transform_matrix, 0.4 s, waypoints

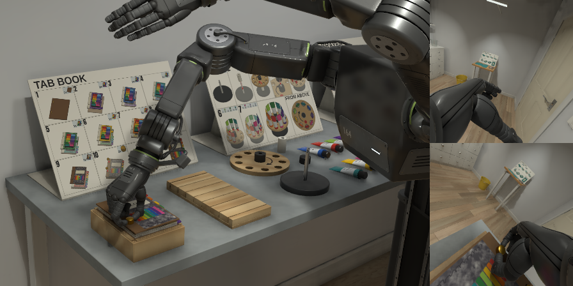R 614 -45 60, 0 0 -100, 83 56 0, 5, tips 14 27 91, 15 53 92, 5 36 62, -8 34 56, -18 33 50. L 628 48 490, 66 -54 -53, -63 -77 0, 81, tips 13 10 103, 18 -89 104, 3 -90 105, -11 -90 102, -24 -88 86. Base. Camera 791 1031 643, -29 -89 -35, -95 30 4
right matrix: -0.557 0.831 -0.001 0.614 0.831 0.557 0.000 -0.045 0.000 -0.001 -1.000 0.060; gripper: 0.005; thumb: 0.014 0.027 0.091; index: 0.015 0.053 0.092; middle: 0.005 0.036 0.062; ring: -0.008 0.034 0.056; little: -0.018 0.033 0.050
left matrix: 0.410 -0.635 0.655 0.628 -0.336 -0.773 -0.538 0.048 0.848 0.001 -0.530 0.490; gripper: 0.081; thumb: 0.013 0.010 0.103; index: 0.018 -0.089 0.104; middle: 0.003 -0.090 0.105; ring: -0.011 -0.090 0.102; little: -0.024 -0.088 0.086
base: 0.000 0.000 0.000

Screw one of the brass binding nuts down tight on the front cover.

right matrix: -0.012 1.000 -0.008 0.614 1.000 0.012 0.004 -0.044 0.004 -0.008 -1.000 0.061; gripper: 0.000; thumb: 0.017 0.046 0.079; index: 0.019 0.033 0.079; middle: 0.005 0.036 0.058; ring: -0.008 0.034 0.052; little: -0.017 0.033 0.047
left matrix: 0.409 -0.634 0.656 0.627 -0.335 -0.773 -0.538 0.048 0.848 0.000 -0.529 0.490
